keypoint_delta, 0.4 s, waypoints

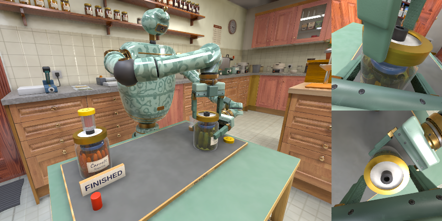R 155 180 560, 0 100 0, 98 0 18, 90. L 152 251 557, -77 25 -58, -60 0 80, 95. Base. Camera 331, -1 28 96, 100 2 0

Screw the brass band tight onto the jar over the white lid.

R500502500531500578469499418 L499499500507501492494501509 B500500500
